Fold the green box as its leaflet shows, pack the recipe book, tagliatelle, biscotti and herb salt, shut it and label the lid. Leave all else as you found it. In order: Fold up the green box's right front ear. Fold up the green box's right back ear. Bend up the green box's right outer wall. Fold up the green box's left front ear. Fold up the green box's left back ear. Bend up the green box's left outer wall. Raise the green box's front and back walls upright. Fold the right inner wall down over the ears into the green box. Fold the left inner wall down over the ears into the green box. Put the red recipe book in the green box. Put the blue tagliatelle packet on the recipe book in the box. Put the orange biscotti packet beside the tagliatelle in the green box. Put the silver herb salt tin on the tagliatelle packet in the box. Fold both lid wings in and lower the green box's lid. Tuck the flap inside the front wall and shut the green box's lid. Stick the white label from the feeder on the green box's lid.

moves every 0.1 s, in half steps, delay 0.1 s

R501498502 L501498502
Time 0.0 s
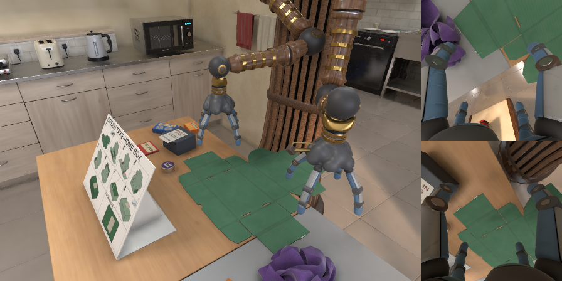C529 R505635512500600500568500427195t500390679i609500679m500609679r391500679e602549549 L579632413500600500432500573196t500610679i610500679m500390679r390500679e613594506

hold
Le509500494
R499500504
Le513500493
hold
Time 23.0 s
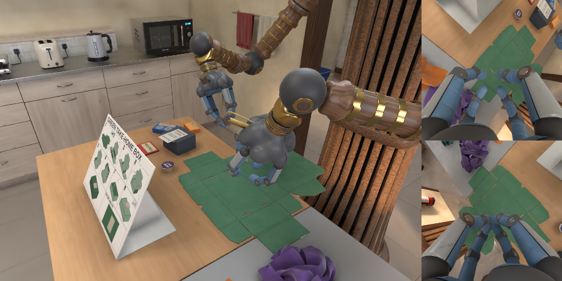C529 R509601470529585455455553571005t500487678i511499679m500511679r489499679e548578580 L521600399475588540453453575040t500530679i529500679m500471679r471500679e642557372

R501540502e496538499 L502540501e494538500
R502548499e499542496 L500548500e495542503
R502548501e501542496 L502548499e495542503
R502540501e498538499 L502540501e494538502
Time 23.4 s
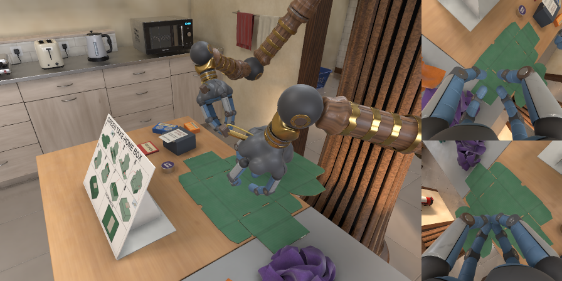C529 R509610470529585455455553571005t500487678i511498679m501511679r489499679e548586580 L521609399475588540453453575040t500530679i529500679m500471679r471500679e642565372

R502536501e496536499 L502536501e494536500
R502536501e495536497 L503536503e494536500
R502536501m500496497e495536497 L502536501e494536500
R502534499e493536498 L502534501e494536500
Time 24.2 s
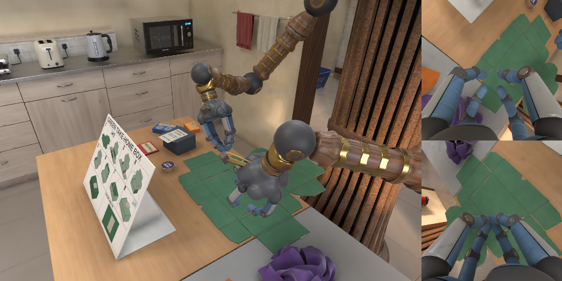C529 R509629470529585455455553571005t500487678i511499679m500511678r489499679e548606580 L521628399475588540453453575040t500530679i529500679m500471679r471500679e642585372

R502512501e489520499 L502512501e491520496
hold
hold
hold
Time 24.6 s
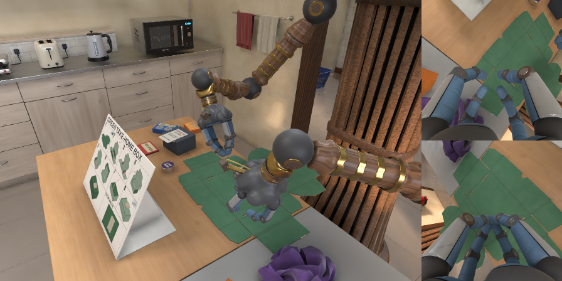C529 R510632470529585455455553571005t500487678i511499679m500511678r489499679e547609580 L521631399475588540453453575040t500530679i529500679m500471679r471500679e641588371

hold
hold
R497530490 L502536499
R494560479498500501500 L501570498
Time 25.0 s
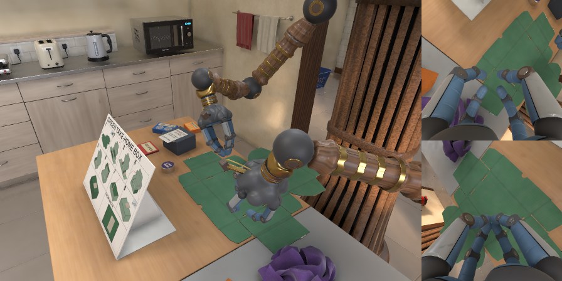C529 R509633470529585455455553571005t500487678i511499679m500511678r489499679e547609580 L521632399475588540453453575040t500530679i529500679m500471679r471500679e641587371

R493576473498500499500e512512482 L501578498e501522518
R493582473498502499500e510510483 L503566497
R494578477496502501500e512510482 L504538499
R495570483e510510485
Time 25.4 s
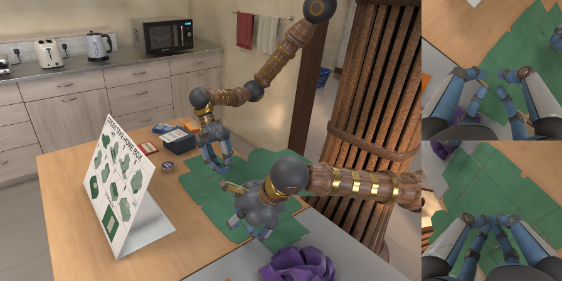C529 R508650463530583454456555571005t500487678i511499679m500511678r489499679e550612577 L521648398475588540453453574040t500530679i529500679m500471679r471500679e643592375

R498556492
R501542498
R501530502
R501526502
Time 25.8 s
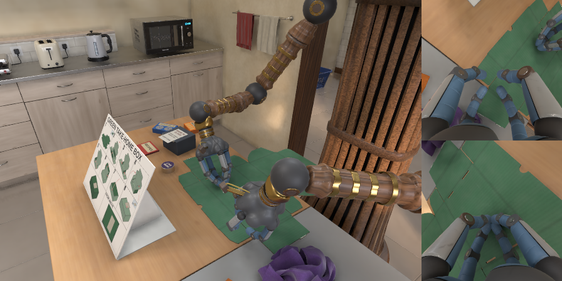C529 R507661462529583453455556570002t500486678i512498679m500508676r489498679e553614574 L521648399475588540453453575040t500530679i529500679m500471679r471500679e643593376

R502522499t500503498i496501497
Rm501501501r504503498
R503518497502500499500
Ri496503498r503504498
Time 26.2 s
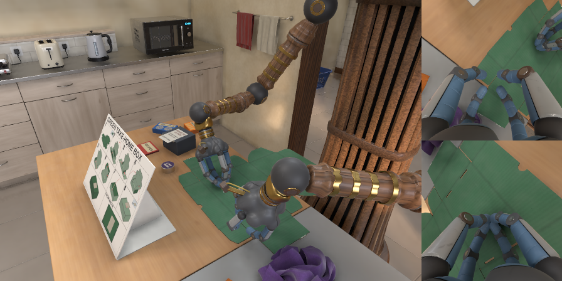C529 R507662462529583452456556570001t500484679i512495678m500505675r489495678e554614574 L521648399475588540453453575040t500530679i529500679m500471679r471500679e643593376

hold
Rt500504498m501503502r503505499
Ri497503499 L501498498
hold
Ri497504499
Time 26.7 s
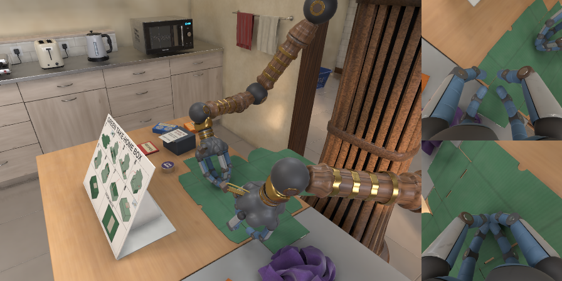C529 R506662462529583452456556570001t500484679i512494678m500504675r488494678e554614574 L521648398475588540453453575040t500530679i529500679m500471679r471500679e643593376

hold
Rm501503502
Rr503506499
Rm500503502 L500502500
R505518497r502506499 L501522498
R505520497 L503540497
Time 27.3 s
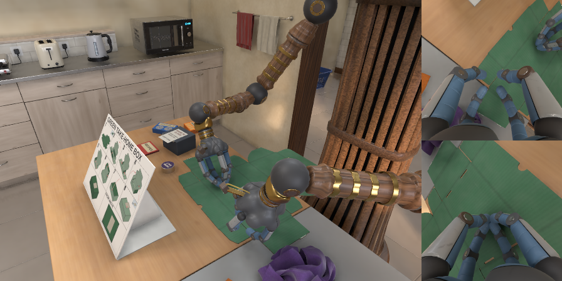C529 R506662462529583452456556570001t500484679i512494678m500505675r488494678e554614574 L521649398475588540453453575040t500530679i529500679m500471679r471500679e643593376

Rt500503498i498504499 L504546499
Rm501504502 L502542499
L499530502
Rt500504498i498505499m500504502 L498516507
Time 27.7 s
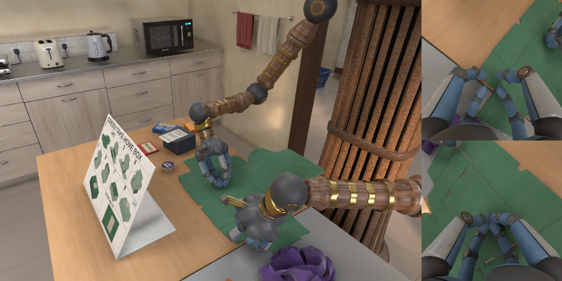C529 R506662462529583452456556570001t500483679i512494678m500504674r488494678e554614574 L521658398475588540453453574040t500530679i529500679m500471679r471500679e643596379

L495506512
L493504512
Rt500503498m500504502 L494502510m500498501
Lm500497502
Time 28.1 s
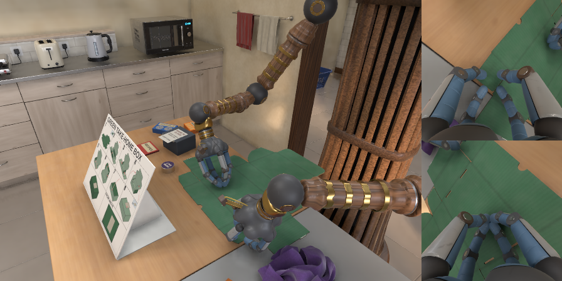C529 R506662462529583452456556570001t500483679i512494678m500504674r488494677e554614574 L520660400475588539453453575038t500530679i529500679m500472678r471500679e642597380

Ri498505499 Lm500497502
Rr502507499 Lm500497502
Lm500496502
Rr501507499 L497492505e494492493
L496482509
Rm500505502 L494470510502500501500m500498501
